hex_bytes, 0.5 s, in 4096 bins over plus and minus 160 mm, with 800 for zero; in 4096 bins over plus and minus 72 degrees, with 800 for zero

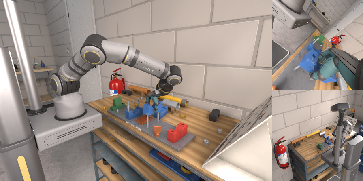R 67 294 662, -6 100 2, -54 -5 84, 31, tips 11 15 104, 18 57 105, 4 60 105. Base. Camera 411, -1 28 96, 100 4 0

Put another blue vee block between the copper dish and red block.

7EA7F299680F7E57FFCBB8147FC800800800800800800800800800800
